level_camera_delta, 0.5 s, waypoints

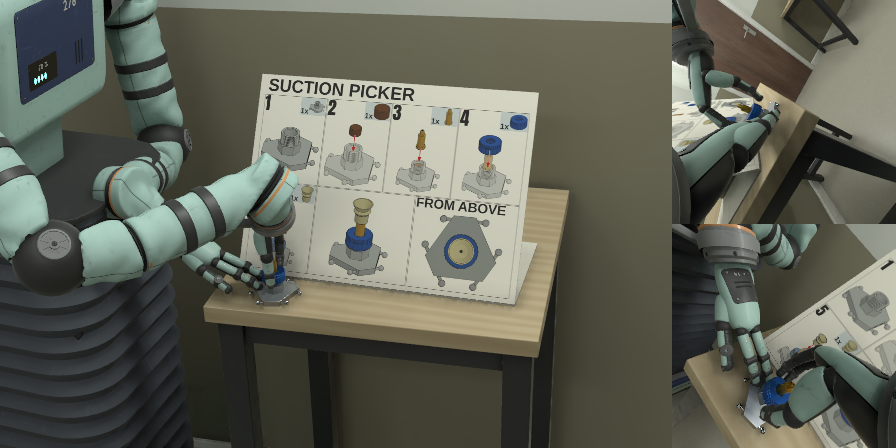R -129 787 1411, 0 100 -1, 5 1 100, 40, tips 13 13 105, 21 66 106, 5 66 105. L -221 842 1459, 18 97 18, -93 11 34, 26, tips 47 -87 63, 22 -121 80, 4 -129 85. Base. Camera 827, -2 45 89, 100 5 0

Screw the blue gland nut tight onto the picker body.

R501501501501610499489t500506500i499493500m500494500 L498517504507500511485i503529520m504515513 B500500500
